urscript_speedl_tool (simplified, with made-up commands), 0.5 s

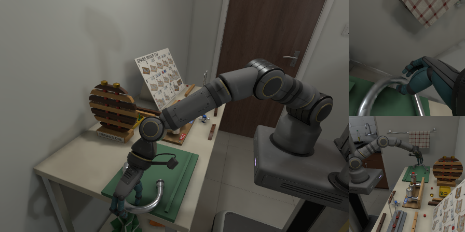R -89 461 317, 4 100 -3, -65 0 -76, 32, tips 13 16 105, 20 60 106, 5 61 106. Base. Camera 493, 3 49 87, 100 -6 0

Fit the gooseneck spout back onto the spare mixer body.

speedl(in_tool([0.005, 0.014, 0.054, 0.00, 0.00, 0.00]), a=5)
rq_move(249)
set_thumb([0.003, 0.043, -0.012])
set_index([-0.002, -0.022, -0.006])
set_middle([0.000, -0.017, -0.008])
set_base([0.000, 0.000, 0.000])
